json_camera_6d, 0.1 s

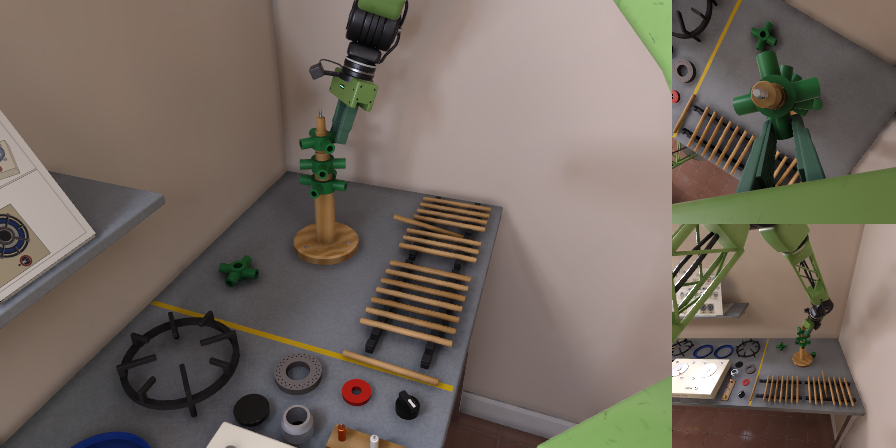R 1 -171 1066, -29 87 40, -39 -49 78, 21. Base. Camera 688, -3 -84 -54
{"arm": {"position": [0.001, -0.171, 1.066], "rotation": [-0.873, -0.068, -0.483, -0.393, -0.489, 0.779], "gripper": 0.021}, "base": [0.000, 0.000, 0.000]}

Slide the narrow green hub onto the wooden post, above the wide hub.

{"arm": {"position": [0.001, -0.166, 1.069], "rotation": [-0.873, -0.069, -0.483, -0.392, -0.490, 0.779], "gripper": 0.000}, "base": [0.000, 0.000, 0.000]}
